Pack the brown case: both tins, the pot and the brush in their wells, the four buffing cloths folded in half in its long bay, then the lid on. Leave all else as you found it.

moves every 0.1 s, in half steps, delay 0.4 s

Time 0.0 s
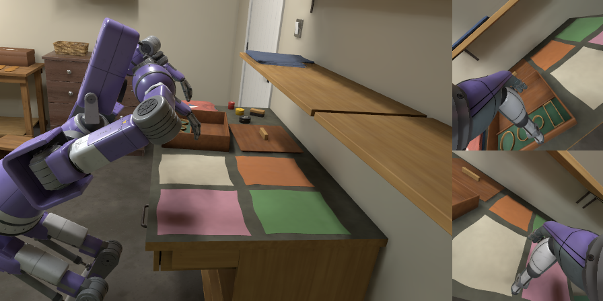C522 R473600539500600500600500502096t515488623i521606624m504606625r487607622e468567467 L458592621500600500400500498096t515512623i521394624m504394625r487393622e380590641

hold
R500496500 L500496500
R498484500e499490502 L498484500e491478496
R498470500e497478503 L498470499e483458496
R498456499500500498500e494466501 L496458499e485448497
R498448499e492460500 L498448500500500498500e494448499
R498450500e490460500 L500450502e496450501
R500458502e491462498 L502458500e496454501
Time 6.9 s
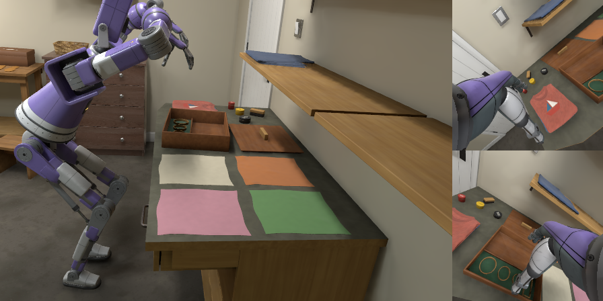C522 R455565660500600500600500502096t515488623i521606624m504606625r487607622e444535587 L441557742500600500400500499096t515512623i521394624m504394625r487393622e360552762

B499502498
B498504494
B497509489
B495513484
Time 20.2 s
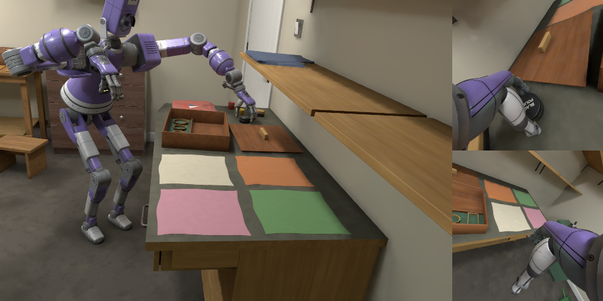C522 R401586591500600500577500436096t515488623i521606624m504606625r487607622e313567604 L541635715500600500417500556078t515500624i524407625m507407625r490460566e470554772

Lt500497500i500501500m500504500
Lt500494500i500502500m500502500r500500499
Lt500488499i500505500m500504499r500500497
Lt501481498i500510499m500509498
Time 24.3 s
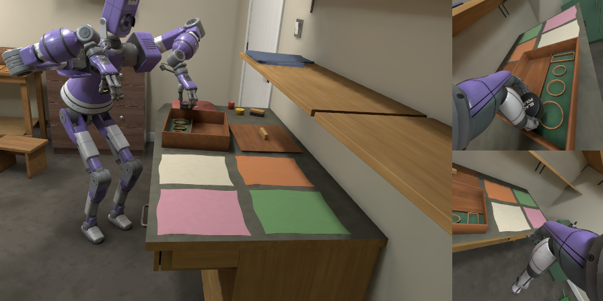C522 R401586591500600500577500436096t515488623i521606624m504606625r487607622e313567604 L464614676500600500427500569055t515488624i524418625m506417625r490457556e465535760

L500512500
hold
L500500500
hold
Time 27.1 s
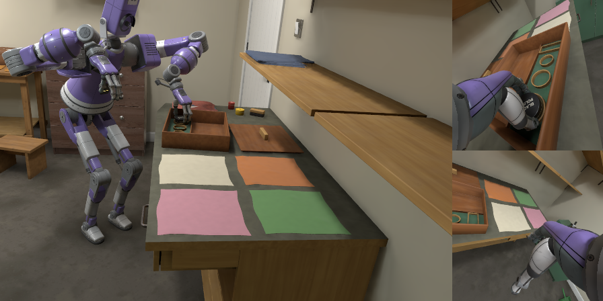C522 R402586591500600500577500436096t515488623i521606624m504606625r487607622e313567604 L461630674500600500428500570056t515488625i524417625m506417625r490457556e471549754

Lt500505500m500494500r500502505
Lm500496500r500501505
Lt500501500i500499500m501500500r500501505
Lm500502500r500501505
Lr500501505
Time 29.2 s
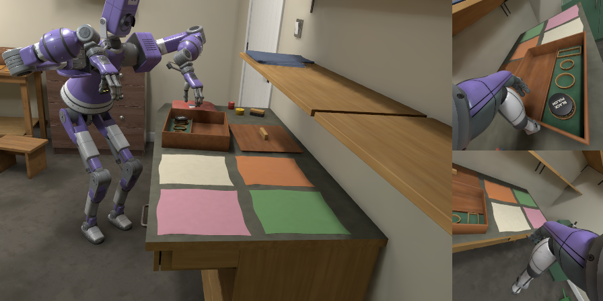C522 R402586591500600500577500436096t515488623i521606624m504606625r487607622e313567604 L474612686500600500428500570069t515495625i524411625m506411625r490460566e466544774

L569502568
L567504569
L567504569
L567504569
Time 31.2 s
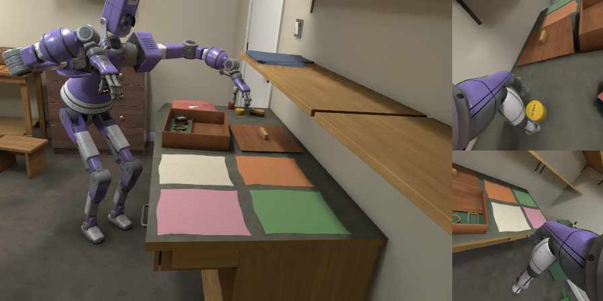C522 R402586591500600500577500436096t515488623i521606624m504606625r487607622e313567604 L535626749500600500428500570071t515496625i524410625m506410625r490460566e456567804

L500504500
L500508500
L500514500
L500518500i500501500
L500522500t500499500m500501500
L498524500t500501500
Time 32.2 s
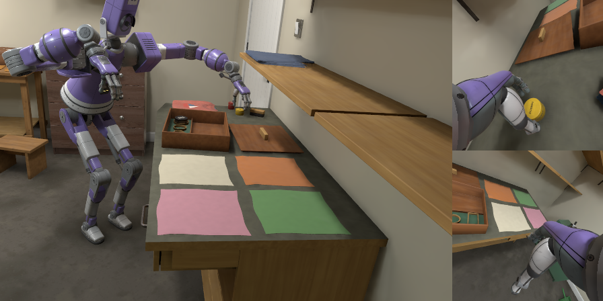C522 R402586591500600500577500436096t515488623i521606624m504606625r487607622e313567604 L535630749500600500428500570070t515496625i524411625m506410625r490460566e456567803

hold
hold
L500500500t500498500i500503500m500503500
Lt500492500i500509500m500508500
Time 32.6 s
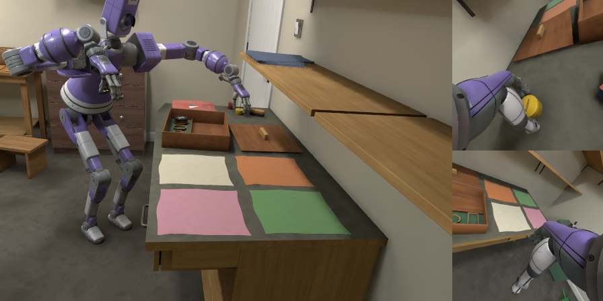C522 R402586591500600500577500436096t515488623i521606624m504606625r487607622e313567604 L535634749500600500428500570067t515494625i524412625m506412625r490460566e457567803

Lt500489500i500512500m500512500
Lt500489500i500510500m500511500
Lt500497500i500505500m500505500
Lt500502500i500503500m501500500
Lt500495499m500502499
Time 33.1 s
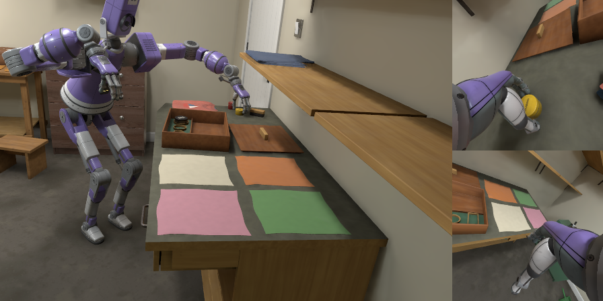C522 R402586591500600500577500436096t515488623i521606624m504606625r487607622e313567604 L535634749500600500428500570062t515492625i524415625m506415625r490460566e457567803

Lt501487498i499505499m500506498r500500497
Lt501483497i499507499m499508498
Li499508499r500500497
Lt501483497i499510498m500510498r500500497
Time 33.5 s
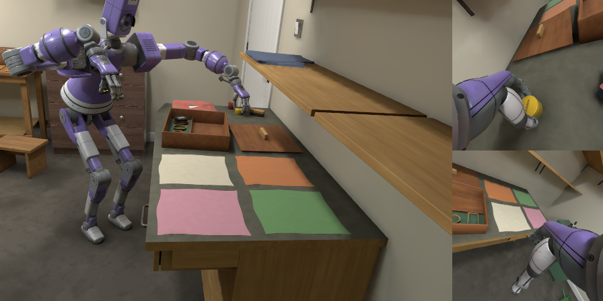C522 R402586591500600500577500436096t515488623i521606624m504606625r487607622e313567604 L535634749500600500428500570047t515486625i524424625m506423625r490460566e457567803

hold
Lt500484497r500500497
Lt500483497r500500497
hold
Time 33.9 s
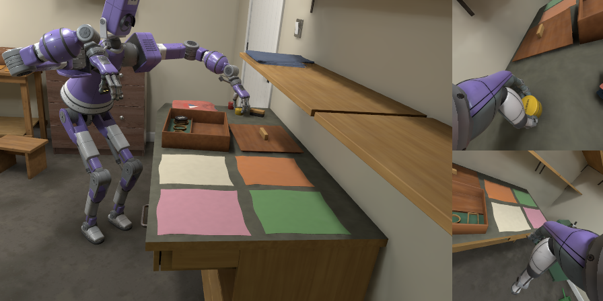C522 R402586591500600500577500436096t515488623i521606624m504606625r487607622e313567604 L535635749500600500428500570043t516483624i524425625m506424625r490460563e457567803

L500498500i499509499r500499497
L500486500
L500472498
L497454497r500499499
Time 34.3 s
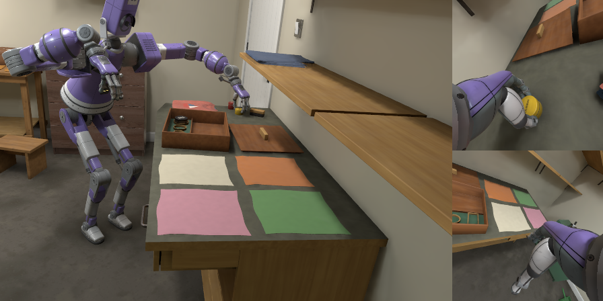C522 R402586591500600500577500436096t515488623i521606624m504606625r487607622e313567604 L535635749500600500428500570043t515484624i524426625m506425625r490460559e457567803

L494440491
L484432477
L472432459t501484497i499508498m500508498r500499500
L459448448t501485498
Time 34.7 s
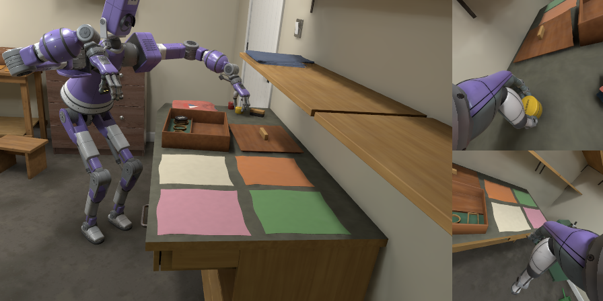C522 R402586591500600500577500436096t515488623i521606624m504606625r487607622e313567604 L535632749500600500428500570043t515484624i524426625m506425625r490459557e456567803

L452460437
L449472432t501483498m500509498e505496497
L447482430t501482497
L447494430
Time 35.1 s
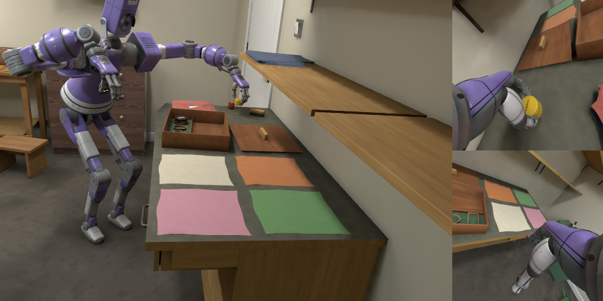C522 R402586591500600500577500436096t515488623i521606624m504606625r487607622e313567604 L531618744500600500428500570043t515484624i524426625m506425625r490458556e455566805

L446496428t501483497
L446500428m500508498
L448500428
L448500426t501484498i499507499
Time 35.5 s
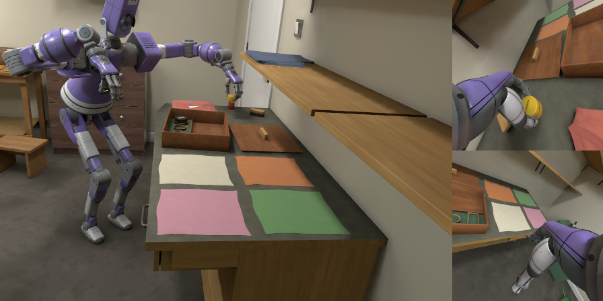C522 R402586591500600500577500436096t515488623i521606624m504606625r487607622e313567604 L520612730500600500428500569043t515484624i524427625m506425625r490457556e455565804

L448500428
L448500428e522470454
L448500426t501485498
L448500428
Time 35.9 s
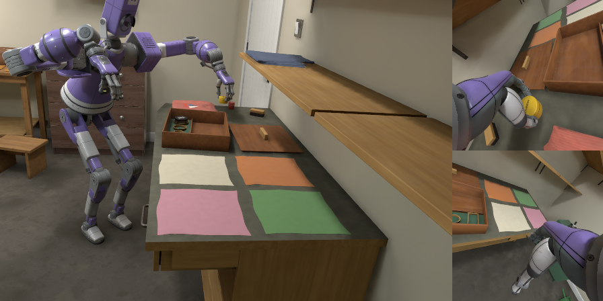C522 R402586591500600500577500436096t515488623i521606624m504606625r487607622e313567604 L509611715500600500428500570043t515484624i524427625m506425625r490457556e458559799

L448500428t501486498m500507499
L448500426i499506499
L446500426
L446498428t501487498
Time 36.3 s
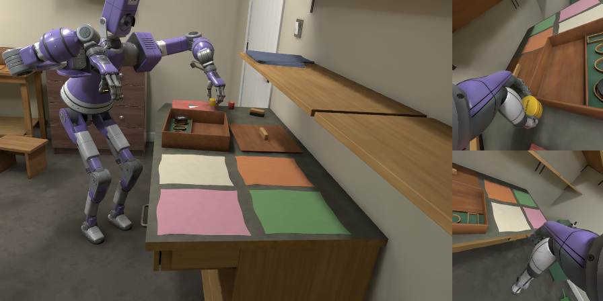C522 R402585591500600500577500436096t515488623i521606624m504606625r487607622e313567604 L497611699500600500428500570043t515484625i524426625m506425625r490457556e463551788

L449498430t501488498m500506498
L449500430e504484421
L446500428e502488419
L447502430t501485498i499507499m500507498e507510424
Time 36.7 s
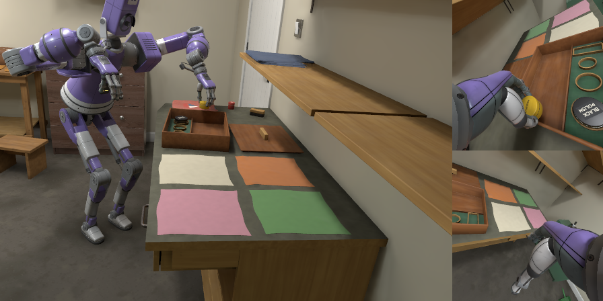C522 R402586591500600500577500436096t515488623i521606624m504606625r487607622e313567604 L487611685500600500428500570043t515484625i524426625m507425626r490457556e467543773

L446506428t501483498i499508499m500508498e513534425
L448522434t501482497m500509498e516556427
L454536443e518580438
L474548467t501485498m500508498e515580459
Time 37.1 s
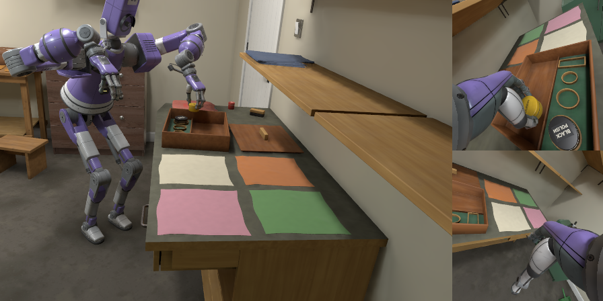C522 R402586591500600500577500436096t515488623i521606624m504606625r487607622e313567604 L475611668500600500428500569043t515484624i524426625m507425625r490457556e467539756

L491554488t501487498i499507499m500507498e510558481
L500544500t501488498i499506499m500506498e507540496
L500528500t501489499i499505499
L500514500t500489499
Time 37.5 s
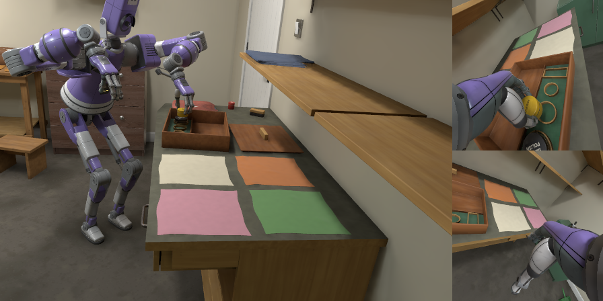C522 R401586591500600500577500436096t515488623i521606624m504606625r487607622e313567604 L463615654500600500428500570043t515484624i524426625m507425625r490457556e471550741

Lt500488499i499506499
Lt500485498m500507499
Lt501484497i499507498
hold
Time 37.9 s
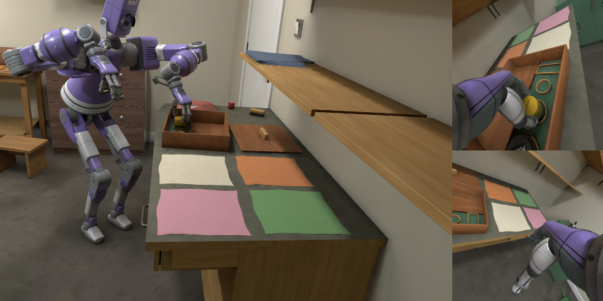C522 R402585591500600500577500436096t515488623i521606624m504606625r487607622e313567604 L462625652500600500428500570043t515484624i524426625m507425625r490457556e472560738

L500502500t501486498i499506499
L500504500
L500506502
L500508502
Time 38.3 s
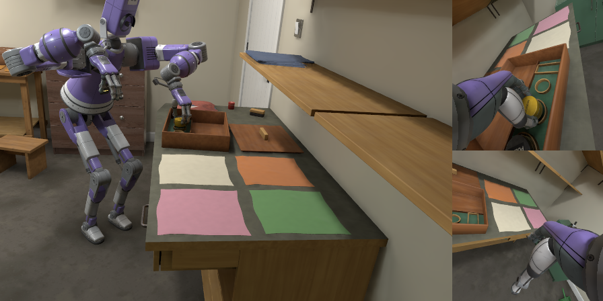C522 R402586591500600500577500436096t515488623i521606624m504606625r487607622e313567604 L462625652500600500428500570043t515484625i524426625m507425625r490457556e472560738

L502510500
L502512500
L500512500
L500512500e502516501
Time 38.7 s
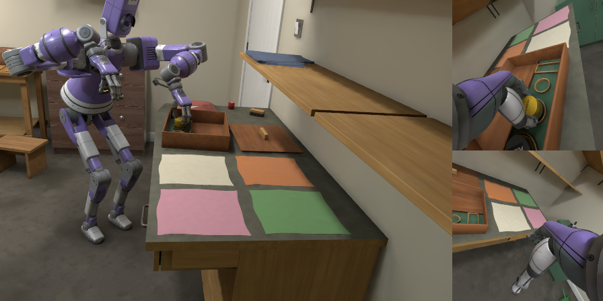C522 R402586591500600500577500436096t515488623i521606624m504606625r487607622e313567604 L462626652500600500428500570043t515484624i524426625m507425626r490457556e472560738

L500510500
L500510500
L500506500
L500500500t500487498
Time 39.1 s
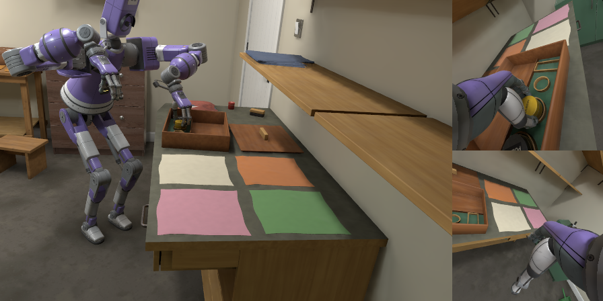C522 R402586591500600500577500436096t515488623i521606624m504606625r487607622e313567604 L463628652500600500428500570043t515484624i524426625m507425626r490457556e472562738

hold
L500500500
hold
hold
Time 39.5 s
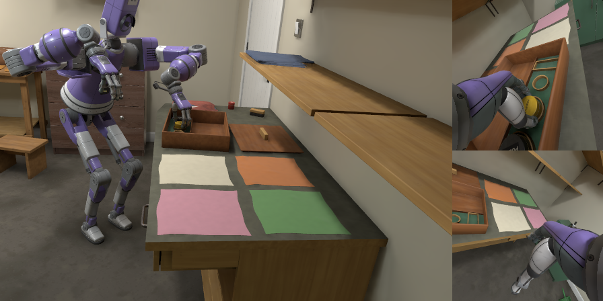C522 R401585591500600500577500436096t515488623i521606624m504606625r487607622e313567604 L463630652500600500428500570043t515484624i524426625m507425626r490457556e473564738

hold
Lt500489499i499505499m500506498
Lt500496500i500502500m500503500
Lt500501500i500499500m500499500
Lt500501500
Lt500501500i500498500m500498500
Lt500502500i500498500m500498500
Lt500504500i500495500m500495500
Lt500505500i500493500m500493500r500502505
Lt500503500m500495500r500503506
Lt500501500r500502507
Lr500501505
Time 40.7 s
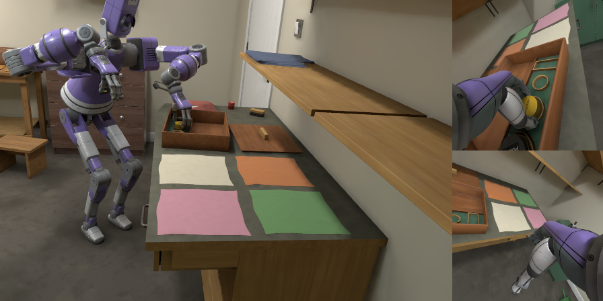C522 R402586591500600500577500436096t515488623i521606624m504606625r487607622e313567604 L463630652500600500428500570049t515487625i524423625m507422626r490457556e473564738

Lt500499500r500500504
hold
hold
L500488500
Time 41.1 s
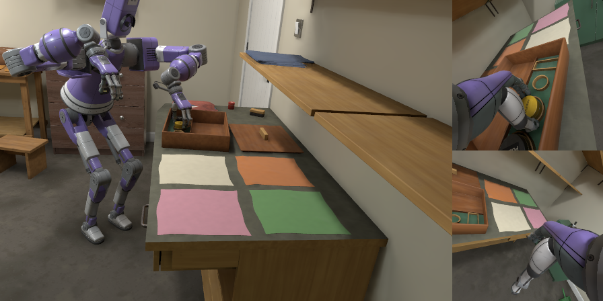C522 R402586591500600500577500436096t515488623i521606624m504606625r487607622e313567604 L463630652500600500428500570058t515491625i524417625m507417626r490460563e473564738

L500476500t500501500i500499500m500499500
L500460502
L500448502i500499500
L503436505i500499500
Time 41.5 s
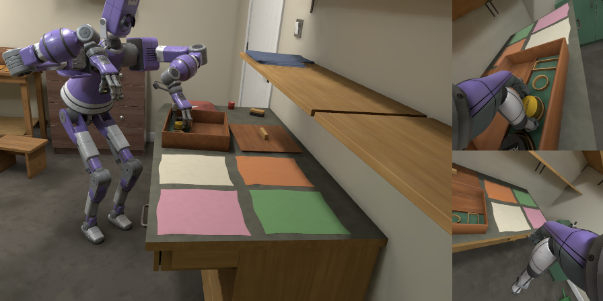C522 R402586591500600500577500436096t515488623i521606624m504606625r487607622e313567604 L463630652500600500428500570058t515490625i524417625m507417626r490460566e473564738

L505430513t500501500i500499500m500499500e496468519
L511436528e501478539
L516446541
L519456545
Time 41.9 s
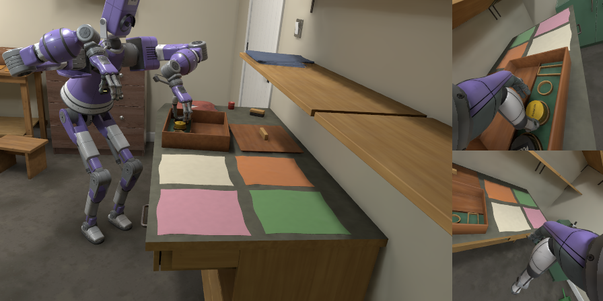C522 R402586591500600500577500436096t515488623i521606624m504606625r487607622e313567604 L463622652500600500428500570059t515490625i524416625m507416626r490460566e472559739

L516468541i500499500
L511482530
L506490519
L504496509
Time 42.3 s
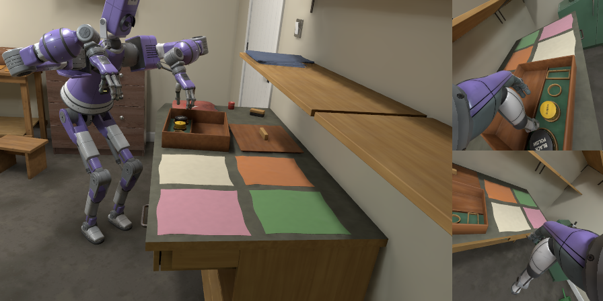C522 R402586591500600500577500436096t515488623i521606624m504606625r487607622e313567604 L465608658500600500428500570060t515491625i524416625m507415626r490460566e472553747

hold
L500500500
hold
hold
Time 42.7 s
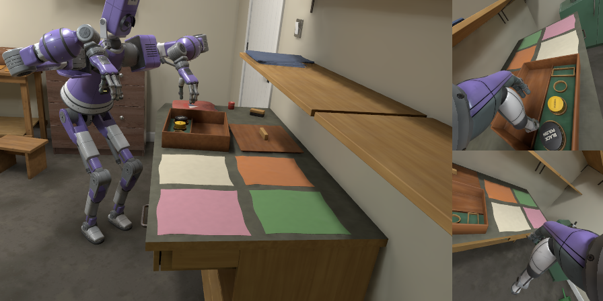C522 R402586591500600500577500436096t515488623i521606624m504606625r487607622e313567604 L468603665500600500428500570061t515491625i524415625m507415626r490460566e472551755

L502500500
L507498504501498498500
L514498509503498497500
L520496516505498495500e496488509
L529494520506498492500e493478514
L535490527508498492500e490472517
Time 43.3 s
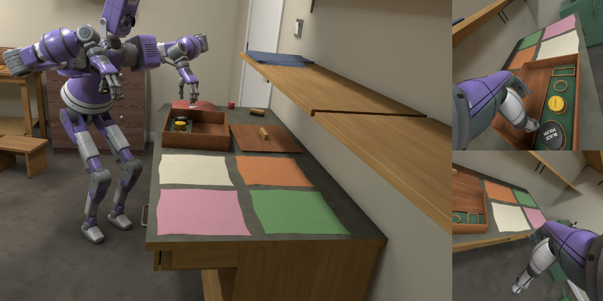C522 R402586591500600500577500436096t515488623i521606624m504606625r487607622e313567604 L468603665500600500428500570061t515491625i524415625m507415626r490460566e472551755

L543488533510498491500e489472523
L550484540512496489500e486466528
L554482547512494489500e484466528
L560478556512492489500e480464538
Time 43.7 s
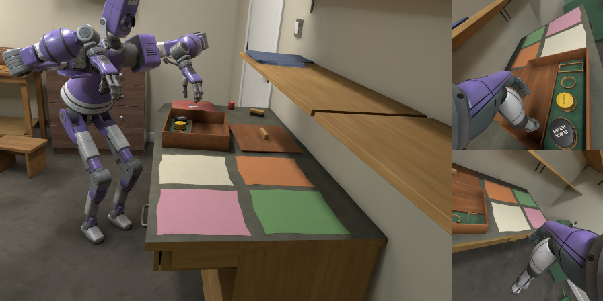C522 R402586591500600500577500436096t515488623i521606624m504606625r487607622e313567604 L473602669505600504427500568061t515491625i524415625m507415626r490460566e471549757

L564474565512492489500e477464540
L564472573514492489500e475468543
L566468581514490491500e472468546
L566466587511488493500e468470548
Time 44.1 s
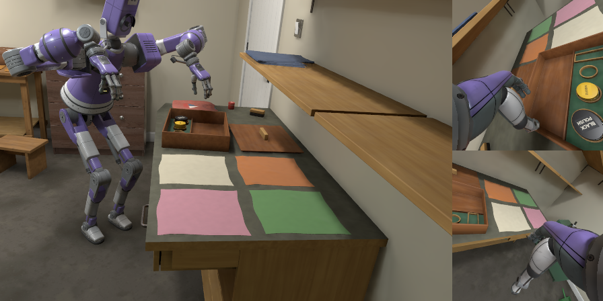C522 R402586591500600500577500436096t515488623i521606624m504606625r487607622e313567604 L485599679512598513425500566061t515491625i524415625m507415626r490460566e468542763

L563464596509488494500e465474553
L562466607509486494500e462478558
L555470611507486496500e462484556
L549472614506486499500e460490559
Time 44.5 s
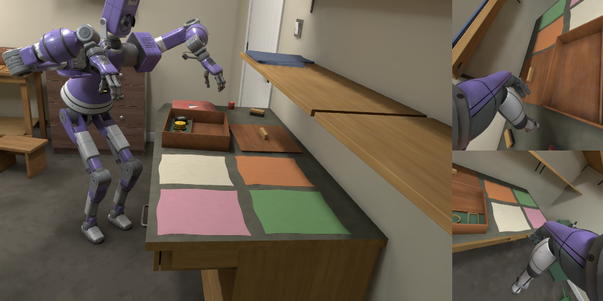C522 R402586591500600500577500436096t515488623i521606624m504606625r487607622e313567604 L499592695517596523421500561061t515491625i524415625m507415626r490460566e463535773

L541478614502488501500e460498559
L535484617501488504500e460504559
L530492618499490504500e460510559
L522500614497492505500e462518556
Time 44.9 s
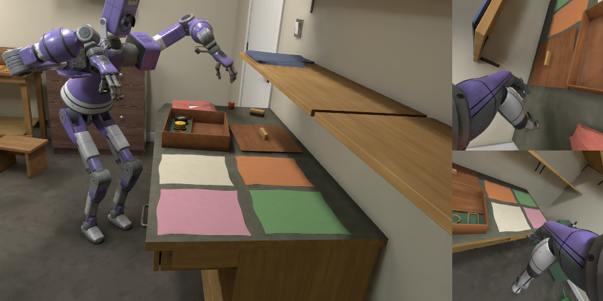C522 R402586591500600500577500436096t515488623i521606624m504606625r487607622e313567604 L512585719518594529415500553061t515491625i524415625m507415626r490460566e455531785

L516512605496492507500e465524551
L512520596494494508500e470528546
L508526586492498508500e472534546
L506534577490500509500
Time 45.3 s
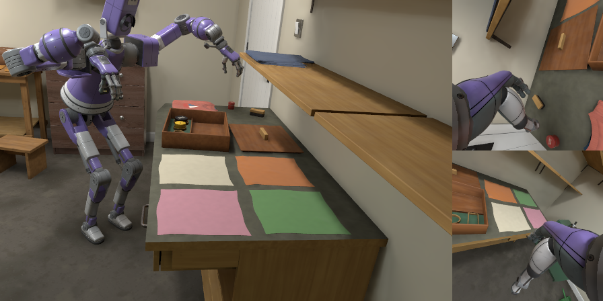C522 R402585591500600500577500436096t515488623i521606624m504606625r487607622e313567604 L519582744513595529411498546061t515491625i524415625m507415626r490460566e446532799

L503540565489502507500e481542535
L500546553489504507500e484542530
L500548543489504507500e489544525
L501548533489506507500e494544520
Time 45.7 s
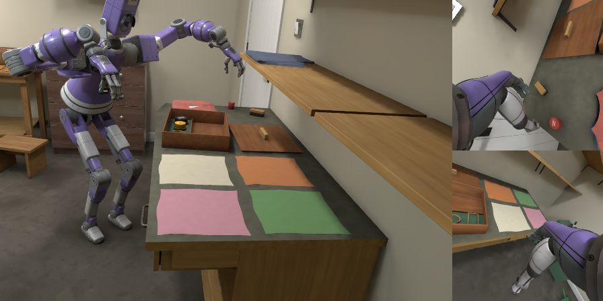C522 R402585591500600500577500436096t515488623i521606624m504606625r487607622e313567604 L521587763507597523410496544061t515491625i524415625m507415626r490460566e439539810

L501548522491508504500e497542515
L501546514491508504500e500536510
L501542506491510504500e504538507
L500538502492510502500e505534505
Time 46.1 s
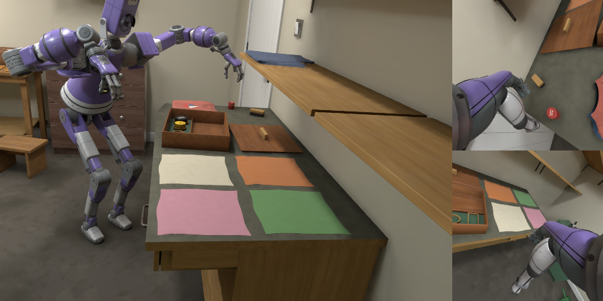C522 R401586591500600500577500436096t515488623i521606624m504606625r487607622e313567604 L521597774502599514412495547061t515491625i524415625m507415626r490460566e436548817

L501536498492510502500e505530503
L503532495494508501500e503528503
L503528493494508501500e506524501
L504524491496508499500e508520498
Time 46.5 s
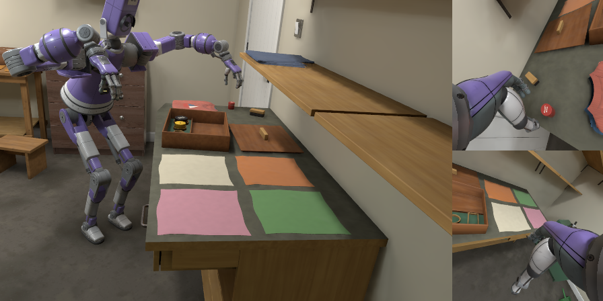C522 R402586591500600500577500436096t515488623i521606624m504606625r487607622e313567604 L522607776500600507416496554061t515491625i524415625m507415626r490460566e435556819

L502522491496508499500e506518499
L503514493e504512499
L503510495498504500500e502512500
L501508496498504500500
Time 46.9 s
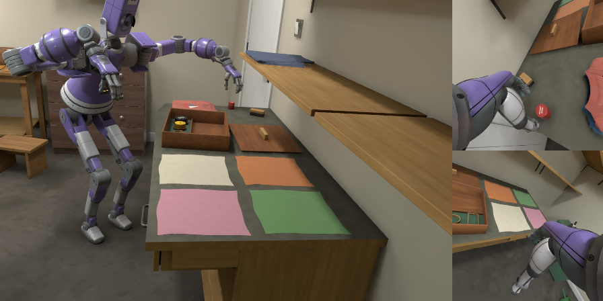C522 R402586591500600500577500436096t515488623i521606624m504606625r487607622e313567604 L522613775499600502419498559061t515491625i524415625m507415626r490460566e436562820

hold
L500502500
hold
hold
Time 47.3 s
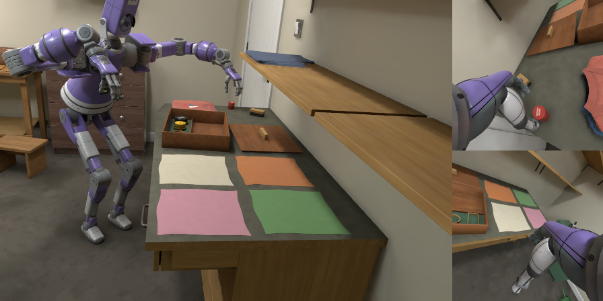C522 R401585591500600500577500436096t515488623i521606624m504606625r487607622e313567604 L523616773500600501422500562061t515491625i524415625m507415626r490460566e437566820

L500506500
L500512500m500501500
L500520500i500501500
L500526500i499500500
L502532500t500495500i499503500m499502499
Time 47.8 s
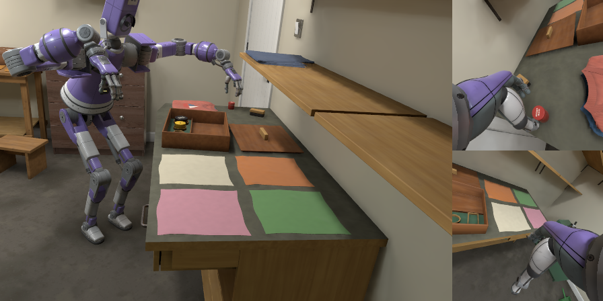C522 R402586591500600500577500436096t515488623i521606624m504606625r487607622e313567604 L523617773500600500422500563061t515491625i524415625m507415626r490460566e438566820

L502536500t500498500i500502500m500501500
L500536500t500496500i500502500m500502500
L500534500t500501500m500501500
L500532500
